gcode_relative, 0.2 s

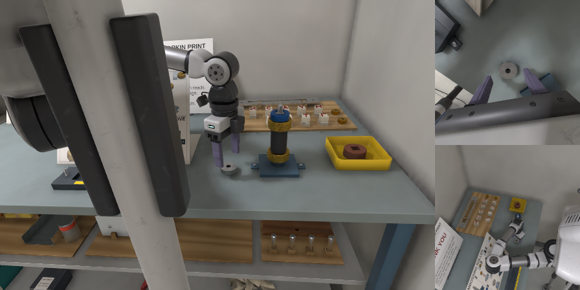R 501 -199 53, 0 -1 -100, 88 -48 0, 66. Base. Camera -75 -261 407, 87 13 -48, 11 -99 -7

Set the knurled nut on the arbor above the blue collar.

G91 G1 X0.9 Y0.2 Z-16.3
